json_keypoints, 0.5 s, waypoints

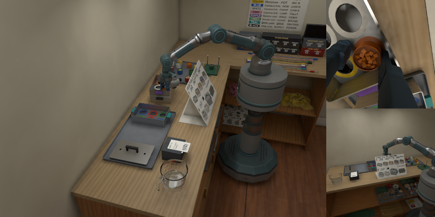R 650 378 85, 0 0 -100, -77 64 0, 56. Base. Camera 154 1964 1116, 26 -77 -58, -95 -30 -3
{"arm": {"points": [650.5, 378.2, 204.5, 679.6, 353.4, 84.6, 620.9, 401.9, 84.5]}, "base": [0.0, 0.0, 0.000]}

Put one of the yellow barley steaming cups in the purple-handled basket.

{"arm": {"points": [649.5, 378.5, 219.2, 678.4, 354.1, 99.3, 620.3, 402.0, 99.2]}}
